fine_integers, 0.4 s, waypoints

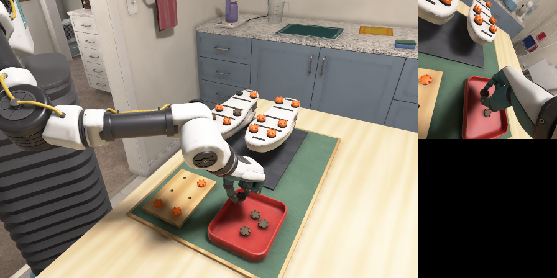R 428 -605 938, 0 0 -100, 99 11 0, 9, tips 15 31 124, 16 64 126, 7 45 62, -10 43 56, -22 42 51. Base. Camera 151 -1042 1445, 35 75 -56, 90 -44 -4
42765,-60467,93763,-20968,-23366,-23,885,1505,3051,12420,1587,6372,12570,676,4500,6236,-1049,4308,5597,-2208,4166,5074,0,0,0

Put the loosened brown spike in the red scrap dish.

42788,-60453,92940,-20947,-23392,-49,0,1608,4488,12008,1753,4848,12096,674,4505,6234,-1070,4334,5589,-2170,4166,5066,10,-8,0
